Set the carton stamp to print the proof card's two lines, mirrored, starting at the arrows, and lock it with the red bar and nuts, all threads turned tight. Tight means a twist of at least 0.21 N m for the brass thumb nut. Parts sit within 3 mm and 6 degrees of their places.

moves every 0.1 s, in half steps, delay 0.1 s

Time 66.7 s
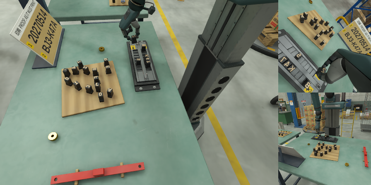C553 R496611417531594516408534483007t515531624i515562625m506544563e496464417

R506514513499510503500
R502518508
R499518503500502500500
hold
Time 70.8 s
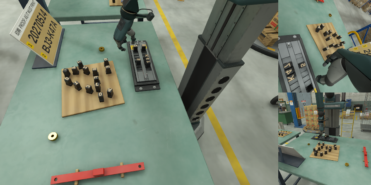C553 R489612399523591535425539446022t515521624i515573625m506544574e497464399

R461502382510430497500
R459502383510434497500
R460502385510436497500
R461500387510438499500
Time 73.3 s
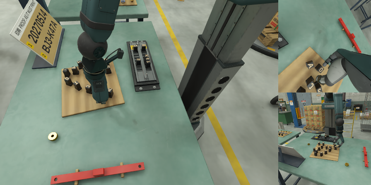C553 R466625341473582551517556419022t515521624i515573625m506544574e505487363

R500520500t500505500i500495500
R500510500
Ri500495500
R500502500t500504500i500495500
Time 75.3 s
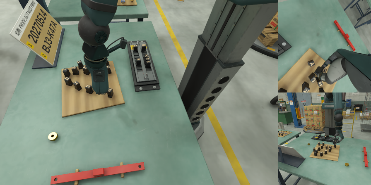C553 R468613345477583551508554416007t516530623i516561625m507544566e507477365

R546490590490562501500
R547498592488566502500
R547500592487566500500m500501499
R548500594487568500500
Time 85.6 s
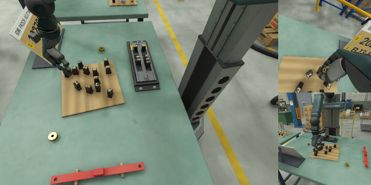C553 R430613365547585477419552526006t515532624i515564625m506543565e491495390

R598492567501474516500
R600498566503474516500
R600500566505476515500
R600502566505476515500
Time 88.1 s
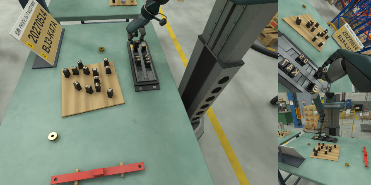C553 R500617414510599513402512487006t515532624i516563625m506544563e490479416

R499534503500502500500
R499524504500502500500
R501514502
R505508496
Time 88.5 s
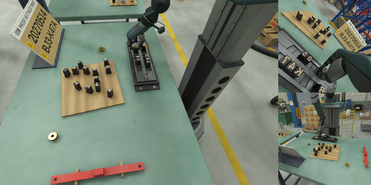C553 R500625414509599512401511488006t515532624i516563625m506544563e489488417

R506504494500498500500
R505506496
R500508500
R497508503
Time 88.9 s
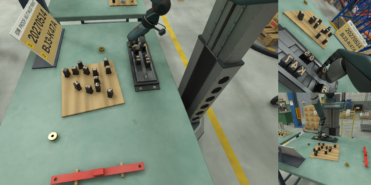C553 R501626413509599512401510488006t515532624i516564625m506544563e488490416

R496506506500502500500
R494504506
R494504506500502500500
R495504504500502500500
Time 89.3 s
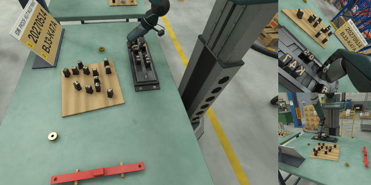C553 R500628414509599512401511489006t515533624i516563625m506544563e488491417

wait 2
R498500501t502508498i501491497
Rt500503499i500497499
Rt500499500i500501500
R498500501t500497500i500504500
Rt500496500i500505500
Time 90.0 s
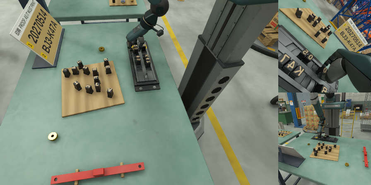C553 R499628415509599512401511489008t515531624i516563625m506544563e488491417

hold
Ri500502500
Rt500499500m500499504
R500496500t500499500m500499507
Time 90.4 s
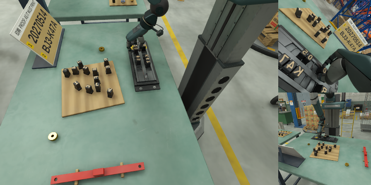C553 R499628415509599512401511489014t515527624i516568625m506544563e488491417

R500476500t500498500m500499507
R499452498498502501500t500495500i499504500m500500506
R486432488495504497500m500500502
R468426473490506495500m500500502
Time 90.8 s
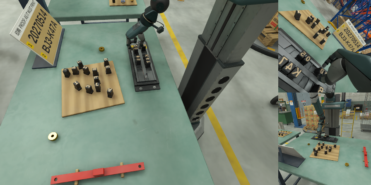C553 R499623415509599511401510490016t515525624i516569625m506543570e489485417

R445450453485512492500i500501500m500500502
R429480437479518488500
R420494429479522486500m500501502
R419498428480524485500
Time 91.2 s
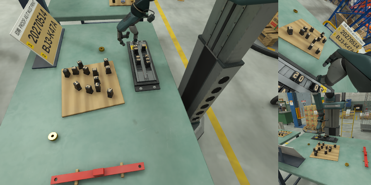C553 R489612405516599499401516497020t515522624i515572625m506543573e494469409

R422500429481526487500
R421500427483528487500
R419500428485528486500
R422500429487530485500
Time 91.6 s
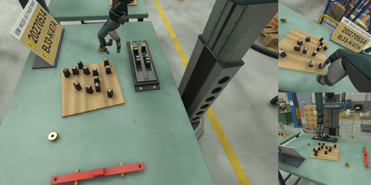C553 R471612389524595482405527514021t515522624i515572625m506544574e496467400

R422500429487532485500
R422500429489534485500
R425502432489532487500
R428500433492532488500
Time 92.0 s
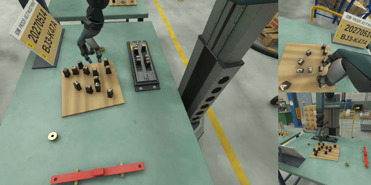C553 R454612373529590466414540532021t515522624i515572625m506544574e495471392

R440500444494528489500
R452502457495522491500
R467504471496516495500
R479504482497510497500
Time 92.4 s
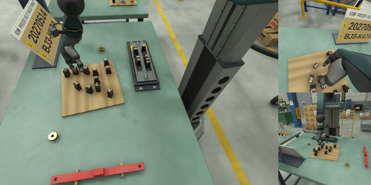C553 R441612360529585456426549547021t515522624i515572625m506544574e494479387

R487508487499506498500
R491512492499504498500
R494518496
R497520499
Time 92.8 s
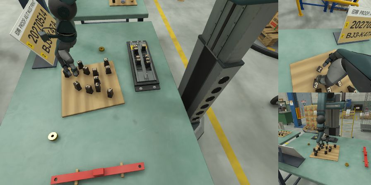C553 R437613357528584454430551550021t515522624i515572625m506544574e494484386

R501520502
R501518502
R500510500
hold
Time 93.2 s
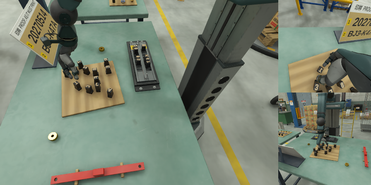C553 R437618357528584454430551551021t515522624i515572625m506544574e493488385

hold
hold
R498524501
R498548501500502500500
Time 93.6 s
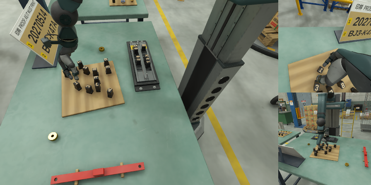C553 R437619356528584454430551550021t515522624i515572625m506544574e493488385

R500548500
R500534500t501504500i500495500
R501520502
R501508502i500495500
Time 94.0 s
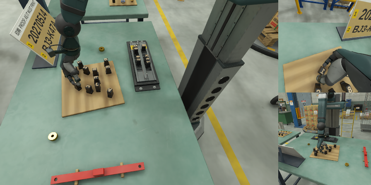C553 R437628356528584453431551551018t515524624i515570625m506544574e492496385

Rt500503500i500495500
Ri500495500
R500500500t500503500i500497500
Rt500502500i500497499
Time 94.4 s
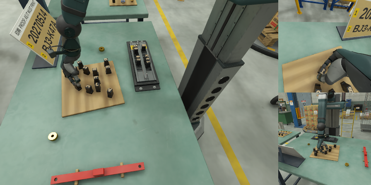C553 R437628357528584453431551551013t515527624i515565626m506544574e492497385

Rt500507499i501492498m500500498
Rt501512497i502487496m500500497
Rm500500497
Rt501512497i502488497m500500497
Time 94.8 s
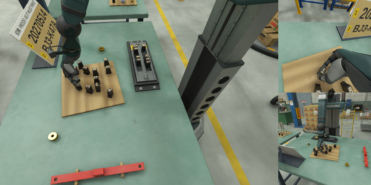C553 R437629357528584453431551551008t515529624i516562625m507544572e492498385

Rm500500497
Rm500500497
R500496500m500500497
R500478500
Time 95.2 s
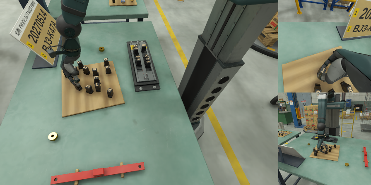C553 R437628357528584453431551551008t515530624i516561625m507544568e492497385

R503452501m500500497
R513426506501496502500
R530416513501490504500i501488496m500500497
R557438527504478505500
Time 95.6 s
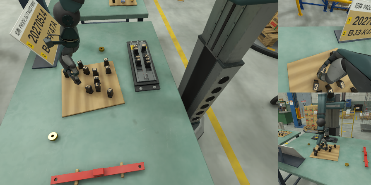C553 R439617358528584454429550550008t516530624i516561625m507544565e493488386

R585472540506468504500
R597492544508464506500m500501498
R598498543508464506500
R600500543508464506500
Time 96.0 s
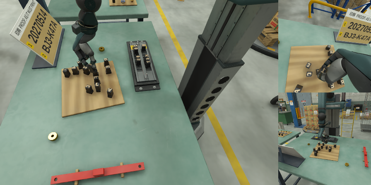C553 R457611367533588465417544534008t516530624i515561625m507545563e497472388

R600500543509464508500
R601500545509464508500
R599500545510464505500
R596500542510466505500
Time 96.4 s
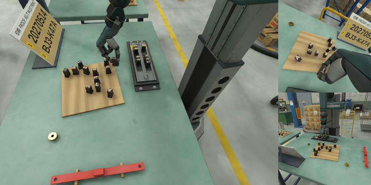C553 R479611377535592480408537513008t516530624i515561625m507545562e499465390

R588500538508470506500
R574500533508474506500
R559502525506480504500
R539504517504488501500
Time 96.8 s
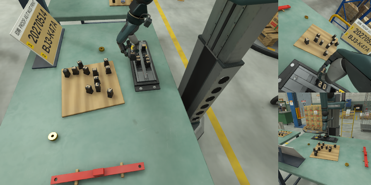C553 R497611386533594494406533494008t516530624i515561625m507545562e499464392

R525506511502492499500
R515510508502494499500
R510514505502496499500
R504516501
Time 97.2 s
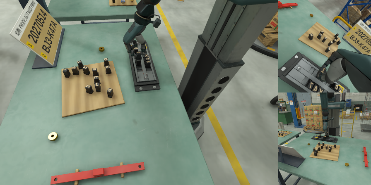C553 R502612388533594498406533489008t516530624i515561625m507545562e498466392

R502518499
hold
hold
hold
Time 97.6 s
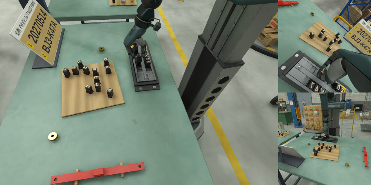C553 R502615388533594498406533489008t516530624i515561625m507545562e496470392

R500520500501502497500
R502540499500502494500
R500544500500502494500
R499536503501502497500
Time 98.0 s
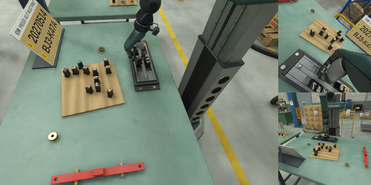C553 R503621388536593498407535490008t516530624i515561625m507545562e495474391

R499524504500502500500
R501516502
R497508497
R496504493500498500500
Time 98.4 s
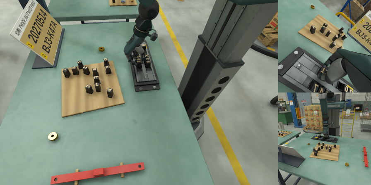C553 R503626388536593497407536491008t516530624i515561625m507545562e493480391

R498504494
R499508498
R501508504
R502506508500502500500
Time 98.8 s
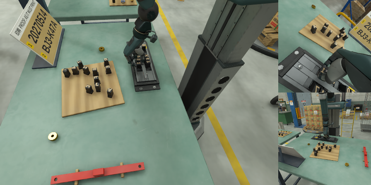C553 R502627387536593498407536490008t516530624i515561625m507545562e493481390

R505506509
R507506508500502500500
R506504506500502500500
hold
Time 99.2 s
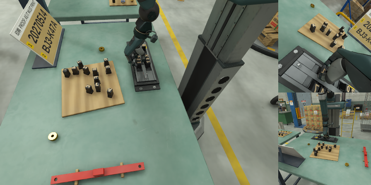C553 R503628389536593497407535492009t515529624i515561625m507545562e492482391

hold
Rt501506499i501495499
R503502503t501500500i500499500
Rt500498500i500502500
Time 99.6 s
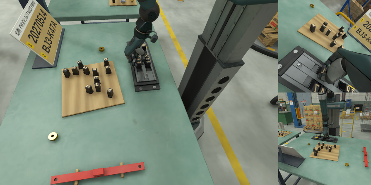C553 R503628389536593497407535492009t515529624i516561625m507545562e492482392

Rt500496500i499504500
Rt500495500i499508500m500500502
R503500501i500508500m500497504
Rt500498500i500505500m500500506
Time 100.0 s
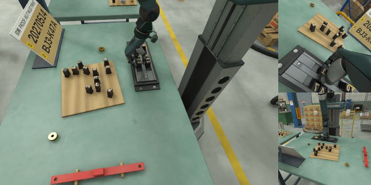C553 R503628389536593497407536492017t515524624i515567625m507545563e492483392

Ri500501500m500500506
R500496500m500500506
R500476500m499500505
R496452499500502500500t501497500i500503500m499499504
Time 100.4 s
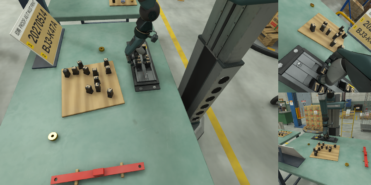C553 R504627389536593497407536492019t514523624i515570625m507544571e492482392

R479432499497514497500m500500502
R456428495495526491500m500500502
R430452491494542487500t500499500
R408480490492554484500
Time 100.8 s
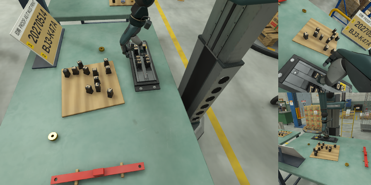C553 R497613388539592490408539504023t515520624i515573625m506543574e497468394

R399496489492558484500
R397500488492558484500
R399500489495556485500
R402500490497556484500
